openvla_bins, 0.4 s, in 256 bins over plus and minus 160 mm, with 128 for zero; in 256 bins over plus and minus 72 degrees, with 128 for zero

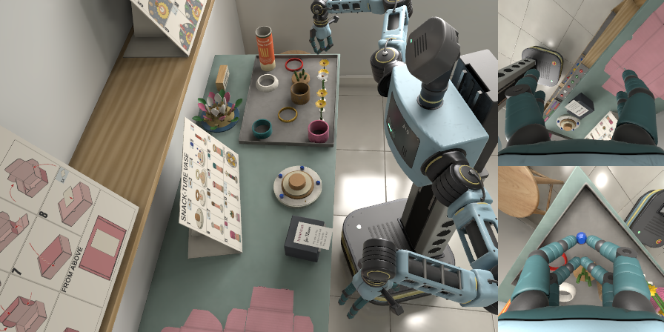R 310 -507 1843, 13 56 82, 56 64 -53, 12, tips 19 -13 131, 19 15 131, -19 6 131, -19 -7 131. L 294 313 1040, 14 56 81, -88 45 -16, 112, tips 19 66 131, 19 -66 131, -19 -66 131, -19 66 131. Base. Camera 1362, -14 -56 -81

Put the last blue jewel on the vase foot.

99 147 74 126 121 118 0 128 128 128 128 128 128 128 128 128 128 128 128 128 128 128 128 128 128 255 128 128 128 128 128 128 128 128 128 128 128 128 128 128 128
